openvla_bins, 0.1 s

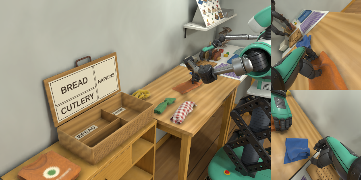R 593 -256 2190, -2 88 47, -98 -11 16, 30, tips 15 24 124, 21 69 126, 4 69 125, -12 70 122, -27 72 109. L 476 -69 2051, -1 90 44, -70 30 -64, 44, tips 15 -18 124, 21 -77 126, 4 -77 125, -13 -77 122, -28 -78 109. Base. Camera 1712, 0 -89 -46

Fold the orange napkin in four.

128 128 128 128 128 128 80 128 128 128 128 128 128 128 128 128 128 128 128 128 128 128 128 129 128 128 128 128 117 128 128 128 128 128 128 128 128 128 128 128 128 128 128 128 128 128 128
